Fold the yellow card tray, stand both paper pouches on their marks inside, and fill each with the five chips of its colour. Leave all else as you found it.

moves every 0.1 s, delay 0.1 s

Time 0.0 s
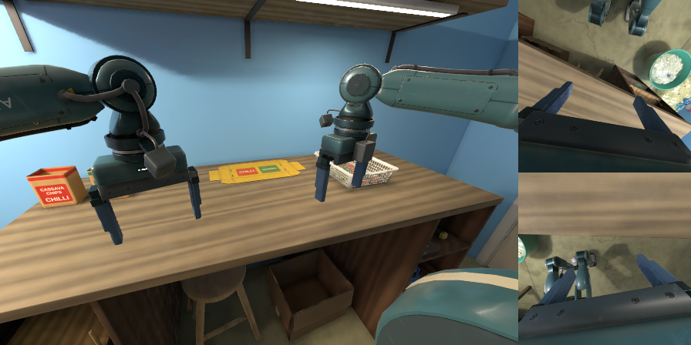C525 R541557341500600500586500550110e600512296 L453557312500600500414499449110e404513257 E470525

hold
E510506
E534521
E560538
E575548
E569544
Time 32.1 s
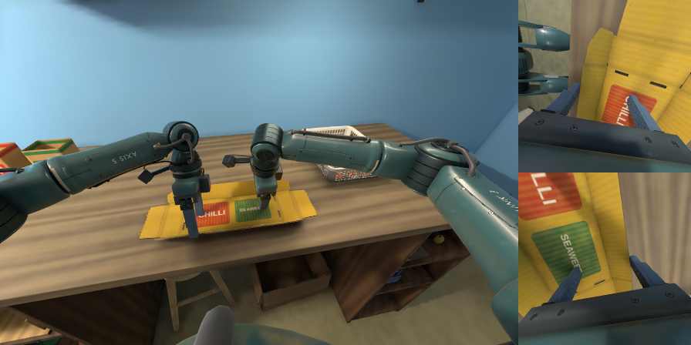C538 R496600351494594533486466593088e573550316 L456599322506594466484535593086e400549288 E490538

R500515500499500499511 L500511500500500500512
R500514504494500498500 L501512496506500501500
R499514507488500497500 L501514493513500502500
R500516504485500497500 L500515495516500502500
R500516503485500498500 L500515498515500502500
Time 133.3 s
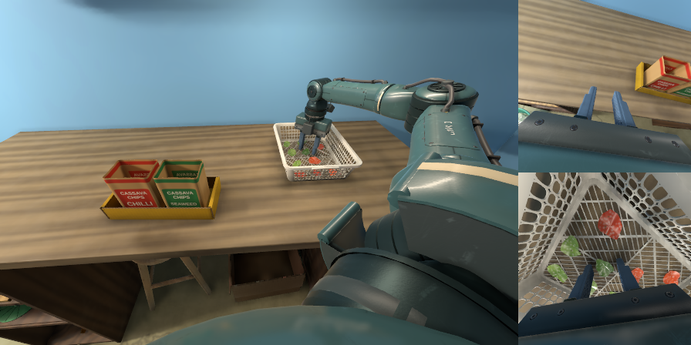C540 R541601398500600500581499441042e577535333 L364561296497570572600500504030e374524182 E459540

hold
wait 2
R500502500
R500504500
R500505500
R499505500
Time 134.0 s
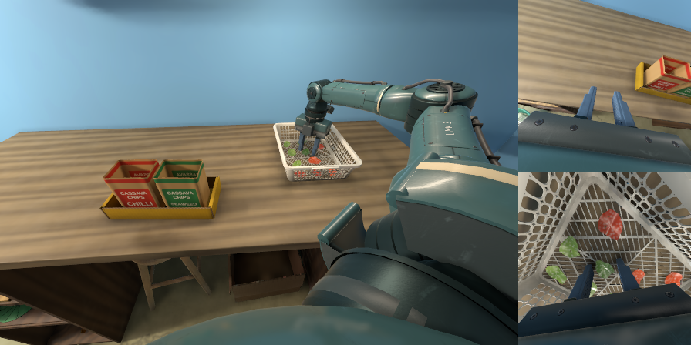C540 R541602398500600500581500441042e577535333 L364561296497570572600500504030e374524182 E459540

R500500500
hold
hold
hold
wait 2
R500501500500500500497
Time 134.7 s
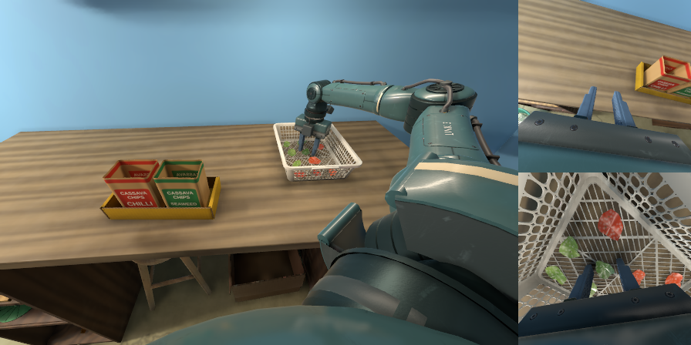C540 R541602398500600500581500441042e577535333 L364561296497570572600500504030e374524182 E459540

R499501500501499501496
hold
R500501500500500500497
hold
R500501500500500500497
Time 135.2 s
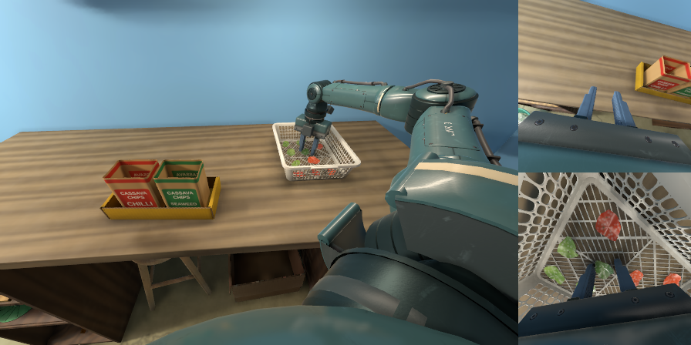C540 R541602398500600500581500442035e577535333 L364561296497570572600500504030e374524182 E459540

hold
R500501500500500500497
hold
hold
R499479500500498500500
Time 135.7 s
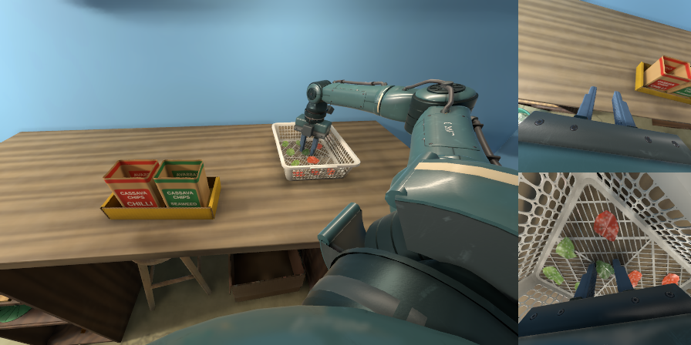C540 R541602398500600500581500441030e577535333 L364561296497570572600500504030e374524182 E459540

R498457498500496500500
R491449493500494500500
R482455487500493500500
R472463482500492500500
R464470476500491500500
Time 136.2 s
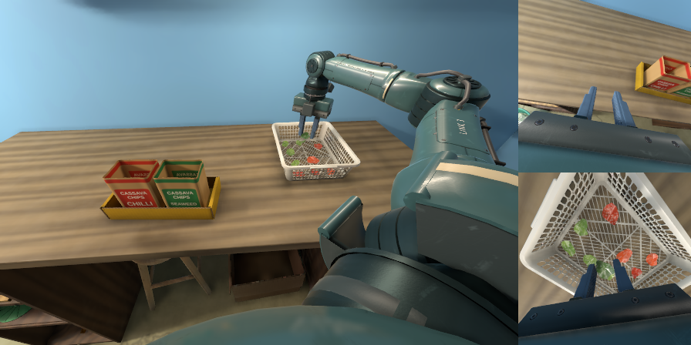C540 R537583395500600500586500448031e578532332 L364561296497570572600500504030e374524182 E459540

R455478470500491500500e491488504
R450484467499491500500e487486506
R448488466499491500500e484487507
R448491465499491500500e479487509
R448492465500491500500e476486509
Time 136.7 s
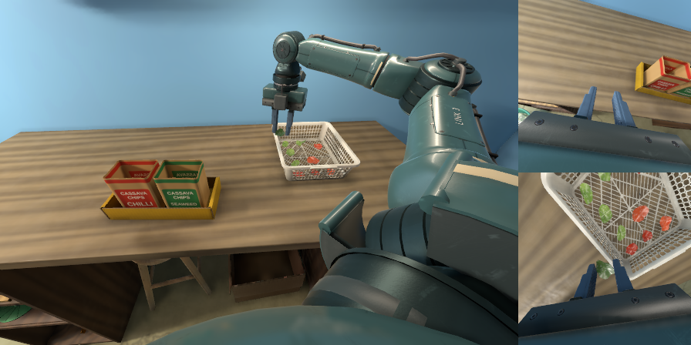C540 R512572379500600500593500463030e573526334 L364561296497569572600500504030e374524182 E459540

R448491465500492500500e472485509
R448491465500492500500e467484509
R447492466499491500500e463484508
R447495466499491500500e460485507
R447496466500491501500e458487505
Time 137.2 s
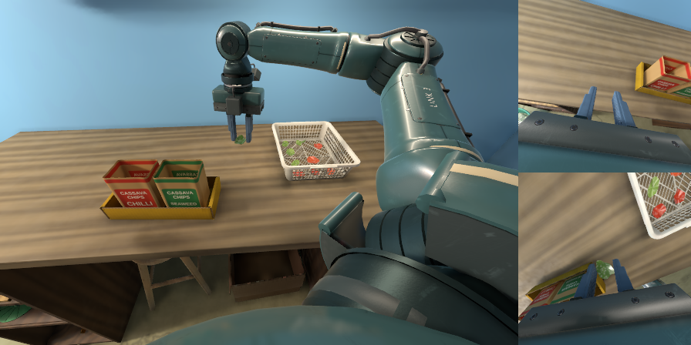C540 R481567358500600500598500481030e556518339 L364561296497570572600500504030e374524182 E459540

R447498465500491501500e455487502
R448501466500491500500
R449502467500491500500
R453503470500492501500
R470502480500495501500
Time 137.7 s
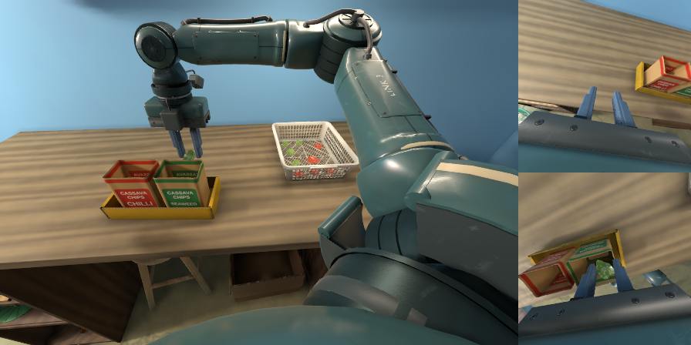C540 R452567339500600500600500498030e530512340 L364561296497570572600500505030e374524182 E459540

R488501492
hold
R500500500
hold
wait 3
R501518503e501505502
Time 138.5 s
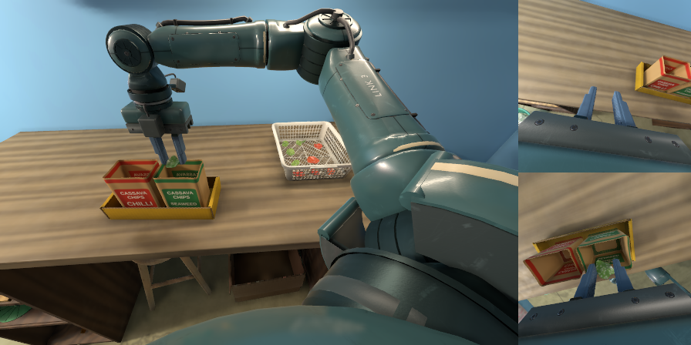C540 R447567336500600500600500501030e523512339 L364561296497570572600500504030e374524182 E459540

R502537506e501513505
R502545505e500517506
R501542502
R500536500
R500529501
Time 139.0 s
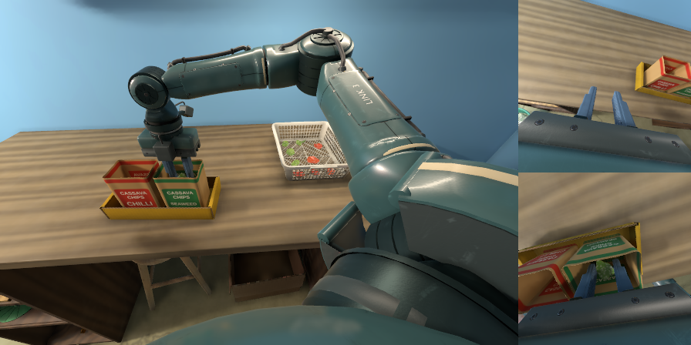C540 R447584337500600500600500501030e522518341 L364561296497570572600500504030e374524182 E459540

R500516501
R500505500
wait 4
R500499500
hold
hold
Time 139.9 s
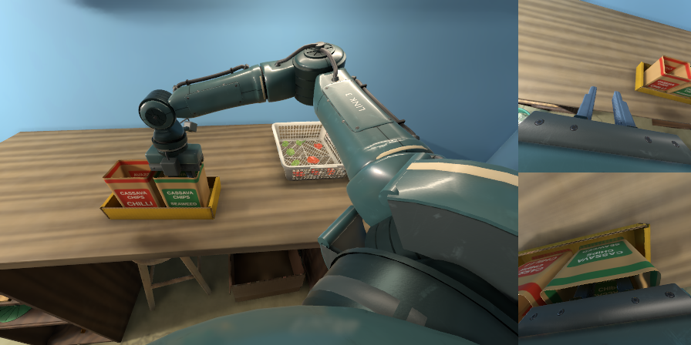C540 R447592337500600500600500501030e522522342 L364561296497570572600500504030e374524182 E459540

hold
R500500500500500500516
R500499500
hold
hold
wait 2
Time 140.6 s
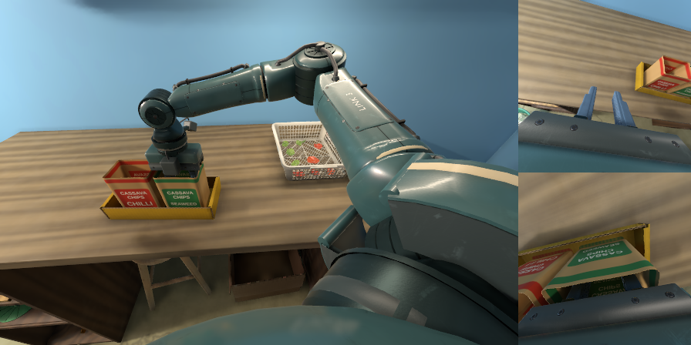C540 R447592337499600500600501501046e522522342 L364561296497570572600500504030e374524182 E459540

R500495500
R500485500
R500473500
R501464500e503484496
R506459503500501500500e508480495
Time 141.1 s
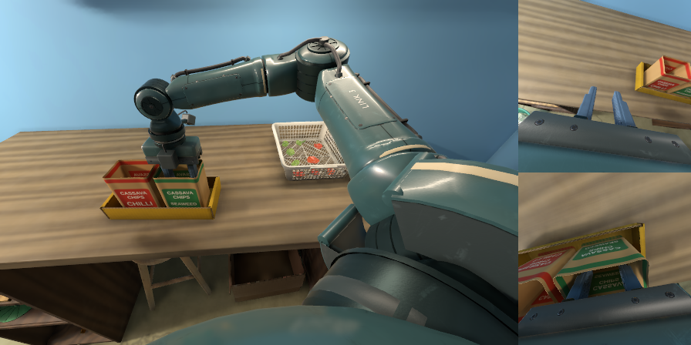C540 R447586337499600500600501501046e522519341 L364561296497570572600500504030e374524182 E459540

R513459506500502500500
R523466511500504500500
R532476516499507500500
R541488522499509500500
R548499525500511499500e544505500
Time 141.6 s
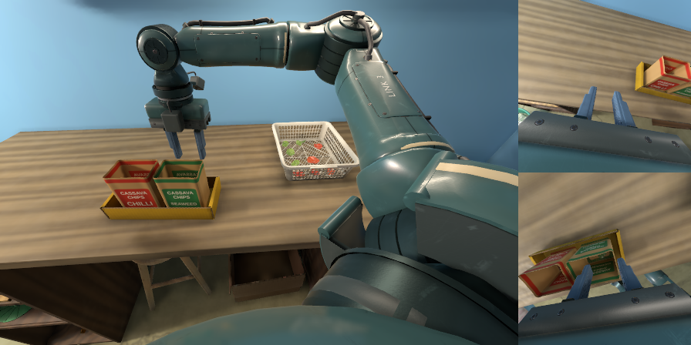C540 R457566342499600500600501494046e533512340 L364561296497569572600500504030e374524182 E459540

R552506527500512499500e547509498
R553510528500511500500e547514496
R553512528500511500500e544518494
R553513528500512499500e543519491
R552514528500512500500e539518489
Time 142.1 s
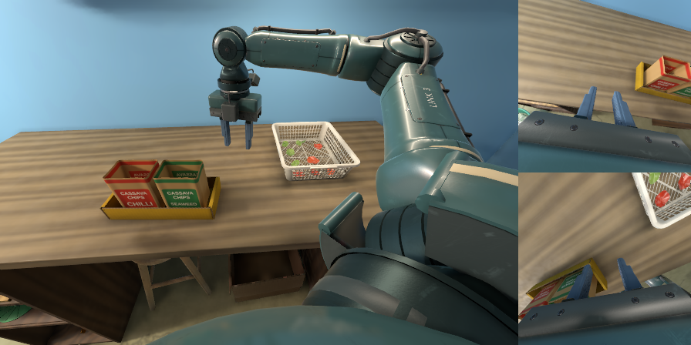C540 R482569356499600500597501476046e558519339 L364561296497570572600500504030e374524182 E459540

R553514528500512500500
R552515527500512499500
R552516527500512499500
R551518527500511500500
R548519526500511500500
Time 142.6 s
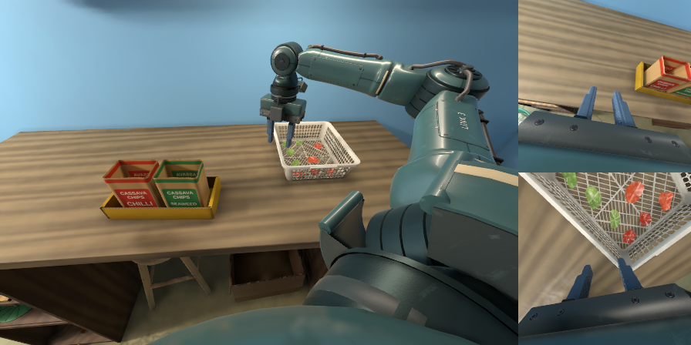C540 R513577372500600500588500452046e577530332 L364561296497569572600500504030e374524182 E459540

R537516520500509500500
R519508510
R506502503501501499500
R500500501
hold
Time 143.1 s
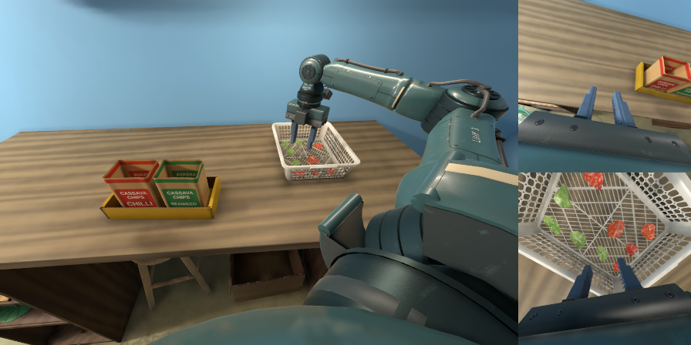C540 R529583380499600500581500442046e584535328 L364561296497570572600500504030e374524182 E459540

hold
hold
R497514502499500500497
R495528504499501499500
R496532503
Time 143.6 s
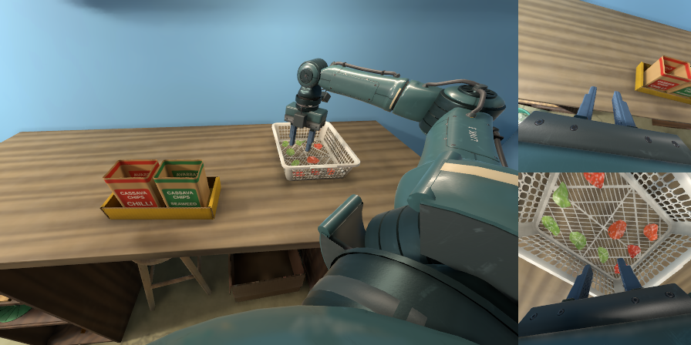C540 R529587381500600499581499442043e583535329 L364561296497569572600500504030e374524182 E459540

R499527501500500500497
R500522500
R500518500500500500497
R500514500
R500510500500500500497e499498500
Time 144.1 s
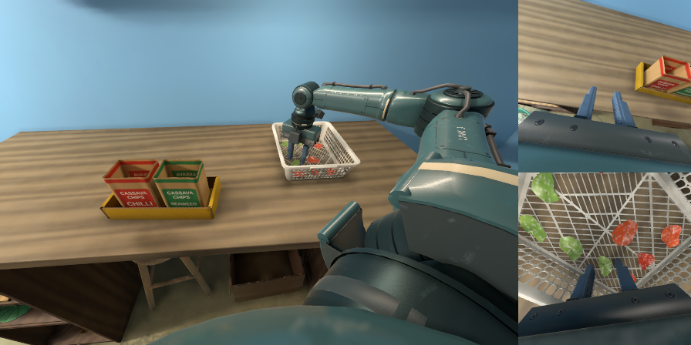C540 R528600382501600499581499441037e581536330 L364561296497570572600500504030e374524182 E459540

R500505500e499496500
hold
hold
hold
R500500500500500500497
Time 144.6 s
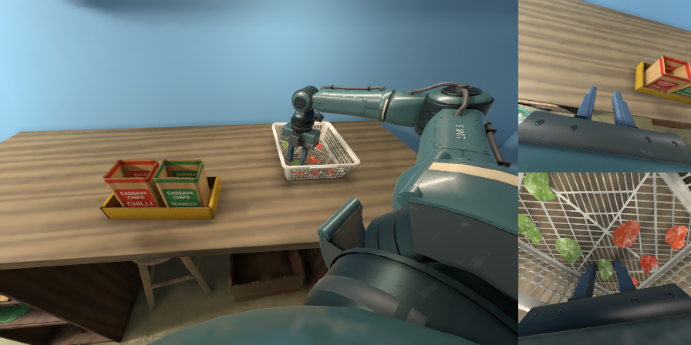C540 R528602382501600499581499441034e581536330 L364561296497570572600500504030e374524182 E459540

R500500500500500500496
R500501500
R500501500500500500497
hold
R500501500500500500497
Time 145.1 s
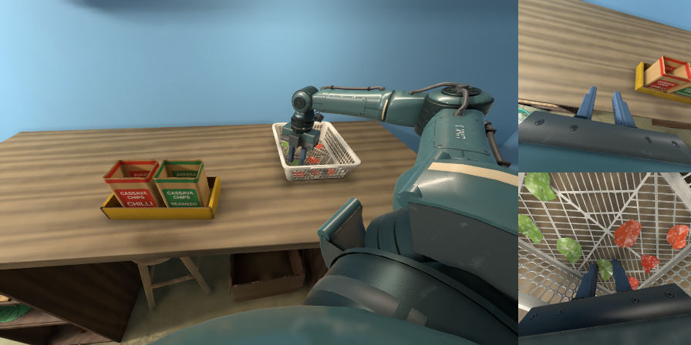C540 R528602382501600499581499441027e581536330 L364561296497570572600500504030e374524182 E459540

hold
R500501500500500500497
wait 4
R500480500500498501500
R498459499501496501500
R491452495501494501500
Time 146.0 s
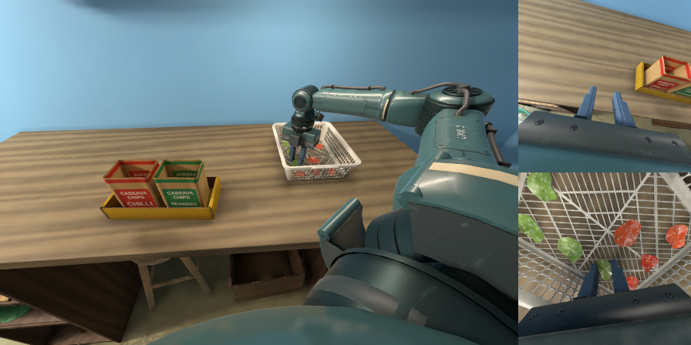C540 R528599381501600499582499442023e582535329 L364561296497570572600500504030e374524182 E459540

R484456491500492500500
R474462486500491500500
R466468481500490500500
R459475477500490499500
R453481474500490500500e474479512
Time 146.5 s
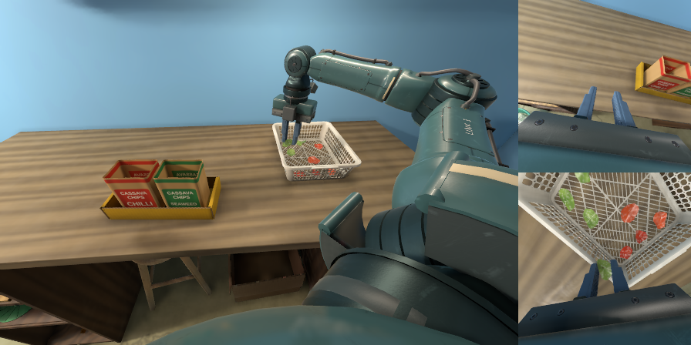C540 R519578377499600501588501453023e578531331 L364561296497570572600500504030e374524182 E459540

R449485472499490500500
R449487471500490500500
R448489471500490500500
R448490472500490500500e461481509
R448492472499490500500e458481507
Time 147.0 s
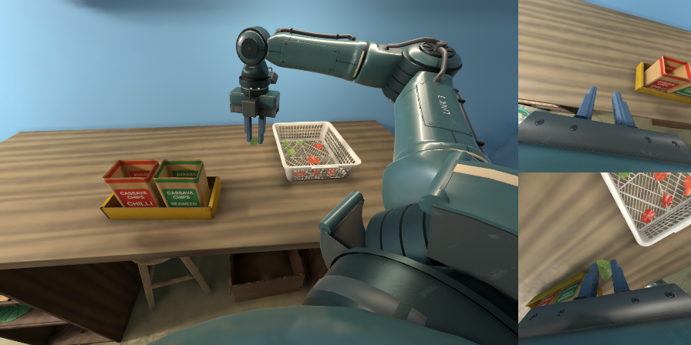C540 R493569362500600501596500471023e562520338 L364561296497570572600500504030e374524182 E459540

R448494472500490501500e456485505
R447498472500490501500e454488503
R447501471500490500500e451489500
R449502472500490500500
R454502475500491501500
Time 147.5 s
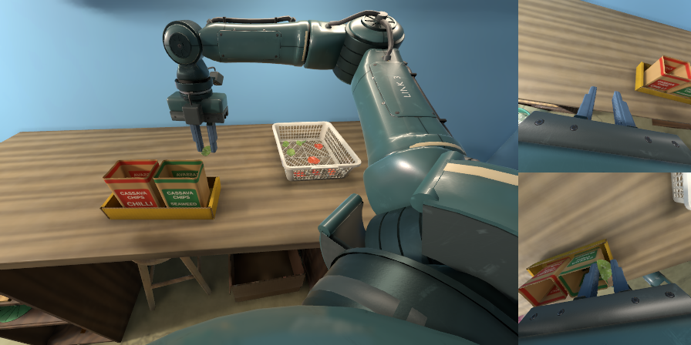C540 R461566345500600500600500492023e536512340 L364561296497570572600500504030e374524182 E459540

R470502484500494501500
R488501494
R498500499
hold
hold
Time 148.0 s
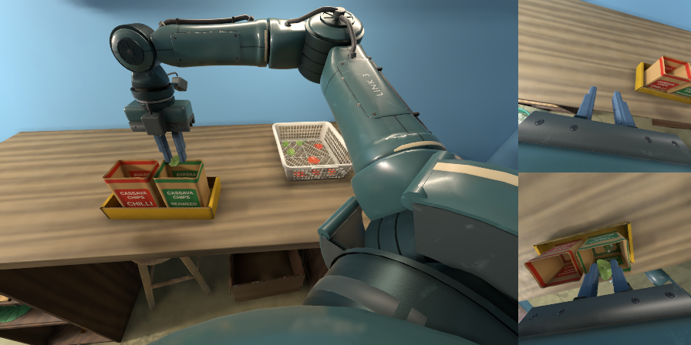C540 R447567337500600500600500501023e523511339 L364561296497570572600500504030e374524182 E459540

hold
R500520501
R500539501
R500546501e497516505
R500541500
R500534499
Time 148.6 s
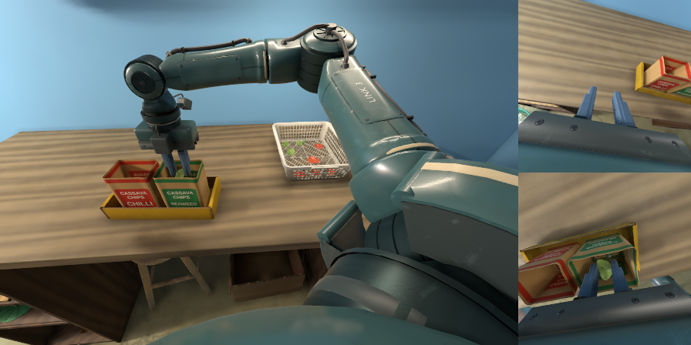C540 R447580338500600500600500501023e523516340 L364561296497570572600500504030e374524182 E459540

R500528501
R500516501
R500505500
hold
hold
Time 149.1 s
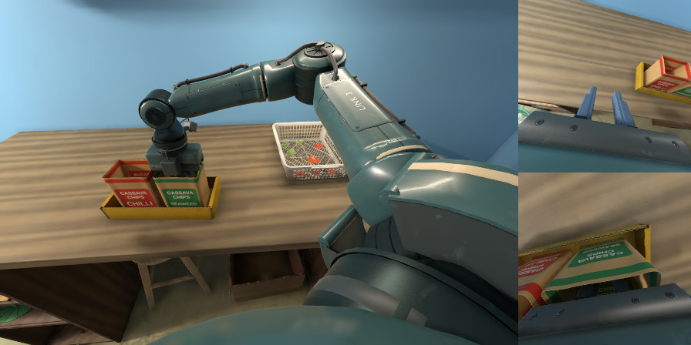C540 R447592337499600500600501501023e522521342 L364561296497570572600500504030e374524182 E459540

R500499500500500500532
R500497500
R500488500
R500477500
R501466500e503484496
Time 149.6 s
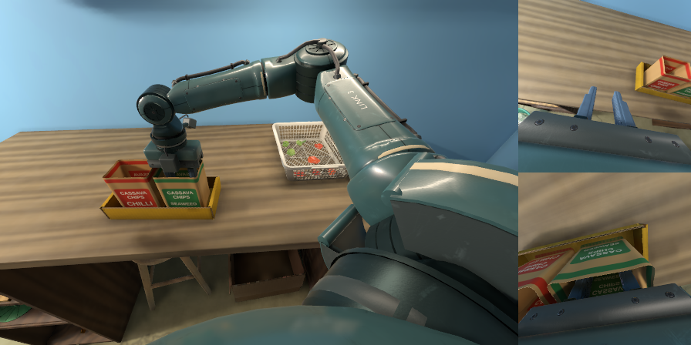C540 R447588337499600500600501501047e522521342 L364561296497570572600500504030e374524182 E459540

R503459502e505481495
R510457508e511483496
R518462514e519487498
R528473521499501500500e527493500
R536485528500502500500
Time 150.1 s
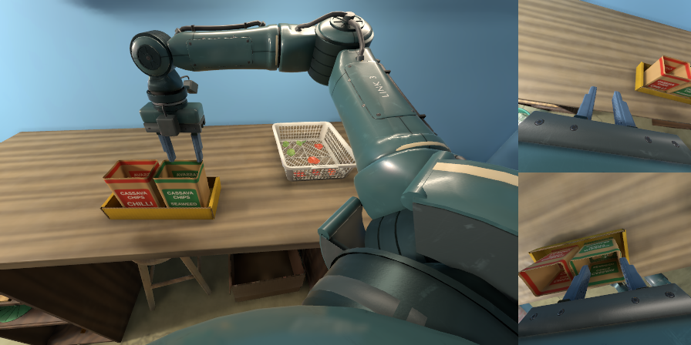C540 R453568342499600500600501501055e528513340 L364561296497569572600500504030e374524182 E459540

R544496534500502500500
R548504538500502499500
R549510539500502499500e540513499
R549512539500502500500e538513497
R549512538500502500500e535513495
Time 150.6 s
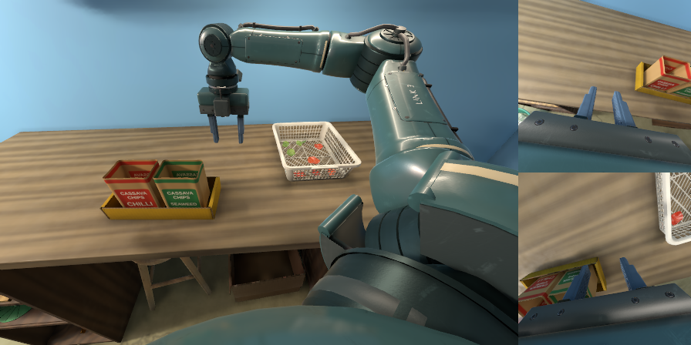C540 R478568362500600500600500497055e548517340 L364561296497570572600500504030e374524182 E459540

R549513538500502500500
R549513539500502500500
R549514539500502500500
R548515538501503500500
R547516537e515509495
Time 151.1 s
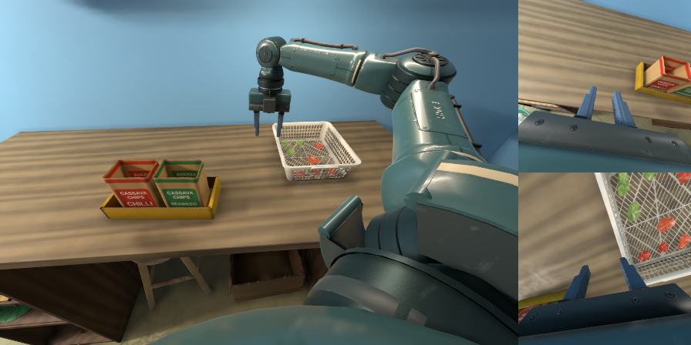C540 R502575381499600499600501493055e565525338 L364561296497569572600500504030e374524182 E459540

R546518536501502499500e509506497
R542518533501502499500
R527513522
R510505509500501500500
R500500502
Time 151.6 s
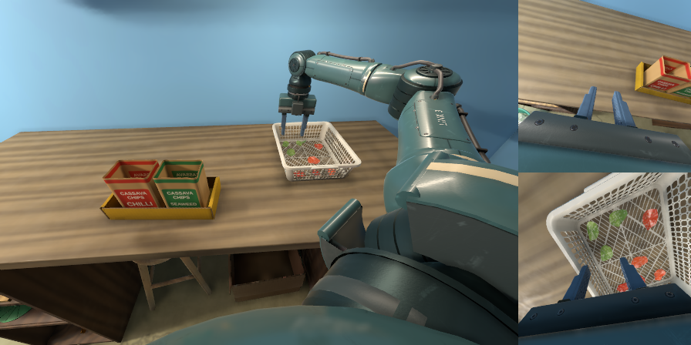C540 R525584398500600500599500490055e569529336 L364561296497570572600500504030e374524182 E459540

hold
hold
R500502500500513500497
R501504500500525500500
R501506500499530500500
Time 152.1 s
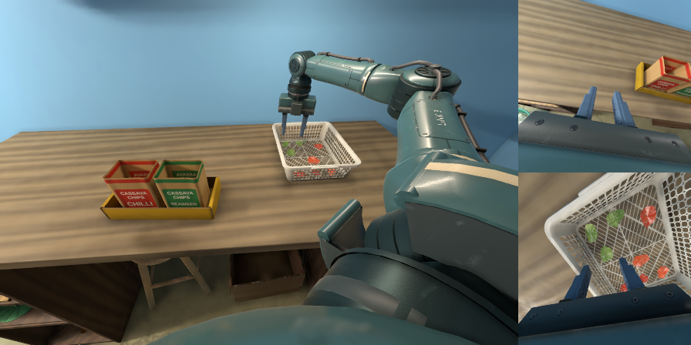C540 R525584398500600500597500476052e569529337 L364561296497570572600500504030e374524182 E459540

R501506500499531500500
R501506500500531500500e501500500
R501506499500531500500e501499500
R501505500499530500500e500498499
R501505500499530500500
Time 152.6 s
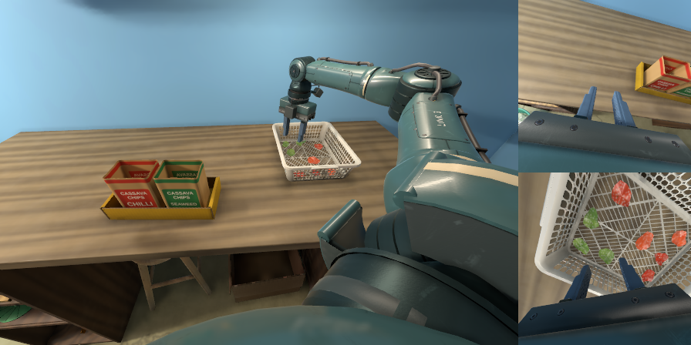C540 R526587398500600500569500427052e569530337 L364561296497570572600500504030e374524182 E459540

R501505500500531500500
R501506500500531500500
R501506500499531500500
R501507500499528500500
R501514500500517500500
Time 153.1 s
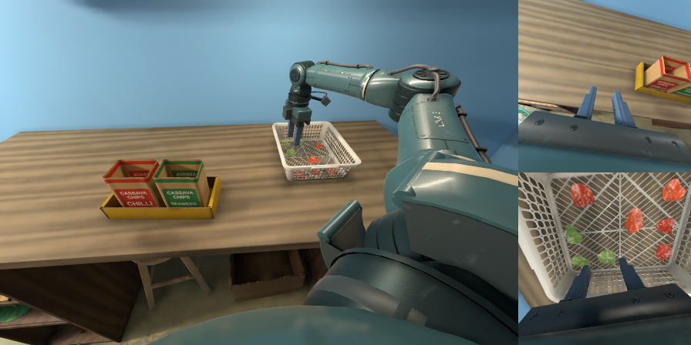C540 R526590398500600500518500402052e570530336 L364561296497570572600500504030e374524182 E459540

R501522500500506500500
R500523500
R499519501500500500500
R500514500
R500510500
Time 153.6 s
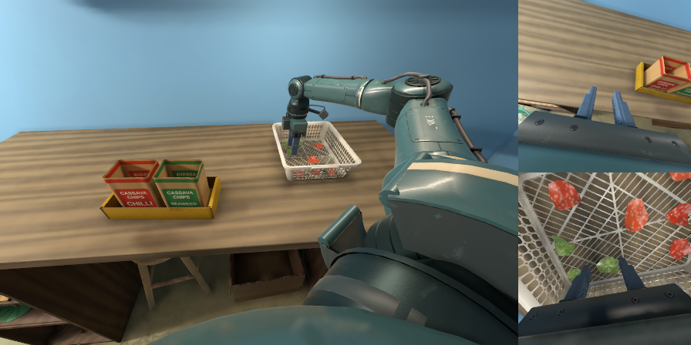C540 R526600398500600500508500400052e569533337 L364561296497570572600500504030e374524182 E459540

R500505500
hold
hold
R500500500500500500497
R500500500500500500496
hold
